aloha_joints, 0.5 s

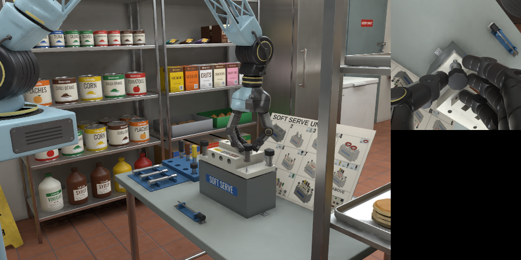R joints 45 40 22 105 -19 41 -131, 625 -299 236, -3 5 -100, -47 88 6, 26, tips 0 -23 175, 30 17 176, 0 26 179, -30 16 176. Torso joints 616. Base. Camera -203 -892 527, 69 68 -23, 70 -72 -3
[0.792, 0.705, 0.387, 1.834, -0.335, 0.719, -2.287, 0.17, 0.000, -0.023, 0.175, 0.030, 0.017, 0.176, 0.000, 0.026, 0.179, -0.030, 0.016, 0.176, 0.616, 0.000, 0.000, 0.000]

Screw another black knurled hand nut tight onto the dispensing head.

[0.791, 0.728, 0.389, 1.818, -0.333, 0.731, -2.291, 0.07, 0.000, -0.015, 0.172, 0.030, 0.017, 0.176, 0.000, 0.012, 0.175, -0.030, 0.016, 0.176, 0.616, 0.000, 0.000, 0.000]
